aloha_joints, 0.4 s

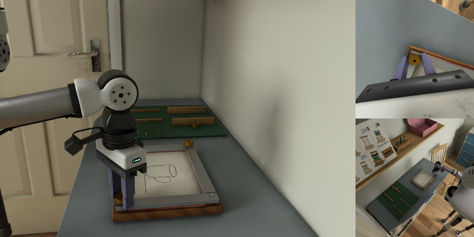R joints 97 78 -86 110 -100 98 160, 588 -313 48, 0 1 -100, -54 84 0, 36. Torso joints 621. Base. Camera 611 -831 402, 16 93 -34, 99 -16 2
[1.694, 1.357, -1.496, 1.922, -1.742, 1.711, 2.784, 0.33, 0.621, 0.000, 0.000, 0.000]

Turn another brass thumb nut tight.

[1.697, 1.403, -1.523, 1.920, -1.705, 1.671, 1.910, 0.33, 0.620, 0.000, 0.000, 0.000]
